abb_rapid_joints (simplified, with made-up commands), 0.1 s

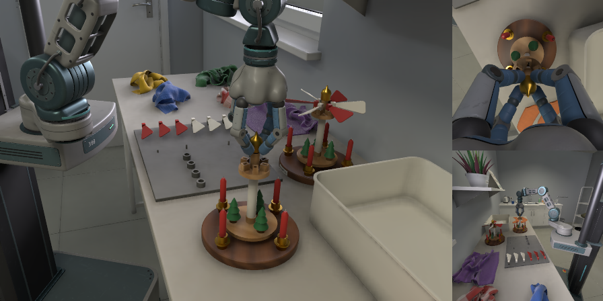R joints 44 -37 27 78 -2 75 26, 616 -164 230, 1 1 -100, 86 -51 1, 20, tips 0 -19 157, 19 0 158, 0 20 157, -19 0 157. Torso joints 580. Base. Camera 683 -854 563, -16 88 -45, 98 19 3
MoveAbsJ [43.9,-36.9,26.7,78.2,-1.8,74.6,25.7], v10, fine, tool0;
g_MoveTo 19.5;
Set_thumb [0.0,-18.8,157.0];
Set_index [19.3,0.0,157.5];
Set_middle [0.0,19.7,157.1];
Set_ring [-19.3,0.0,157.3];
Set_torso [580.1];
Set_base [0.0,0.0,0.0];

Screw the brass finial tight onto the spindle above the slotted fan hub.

MoveAbsJ [40.7,-33.0,25.3,80.2,-0.6,73.8,49.9], v200, fine, tool0;
g_MoveTo 4.6;
Set_thumb [0.0,-7.9,152.2];
Set_index [1.0,0.0,147.9];
Set_middle [0.0,1.7,147.6];
Set_ring [-0.8,0.0,147.8];
